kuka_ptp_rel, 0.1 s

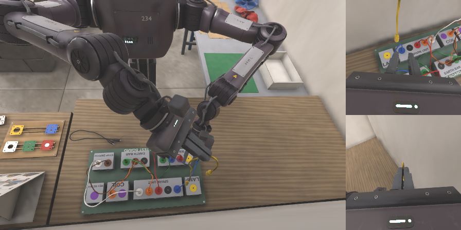R joints 117 12 -97 66 -38 19 -73, 662 148 1352, 43 73 -53, 86 -51 0, 2. L joints 98 59 -108 110 -36 -17 -72, 603 169 1066, 64 -31 -70, -43 -90 0, 21. Torso joints 808. Base. Camera 769 37 1722, -49 12 -87, 9 99 9

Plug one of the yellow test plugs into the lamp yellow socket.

R: PTP_REL {A1 0.00, A2 0.12, A3 0.00, A4 0.08, A5 0.00, A6 0.02, A7 -0.04}
R: GRIP(0.0)
